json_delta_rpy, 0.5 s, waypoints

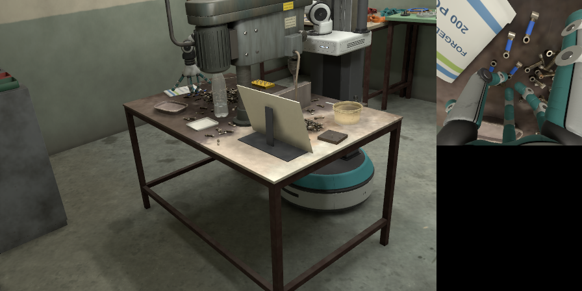R 623 -437 43, 0 0 -100, 30 95 0, 21, tips 0 -19 146, 113 -37 129, 11 15 147, -11 15 147, -111 -36 131. Base. Camera 1808 1488 728, -51 -75 -42, -80 60 -9

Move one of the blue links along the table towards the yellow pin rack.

{"arm": {"position": {"x": 0.9, "y": -0.3, "z": -5.9}, "rotation": {"roll": -0.1, "pitch": -0.2, "yaw": 0.0}, "thumb": {"thumb_x": 0.0, "thumb_y": 0.5, "thumb_z": 0.7}, "index": {"index_x": -0.4, "index_y": -0.4, "index_z": 0.4}, "middle": {"middle_x": -0.2, "middle_y": 0.1, "middle_z": 0.6}, "ring": {"ring_x": 0.2, "ring_y": 0.1, "ring_z": 0.6}, "little": {"little_x": -1.2, "little_y": -0.1, "little_z": -1.5}}, "base": {"forward": -0.2, "left": 0.1, "turn_left": 0.0}}
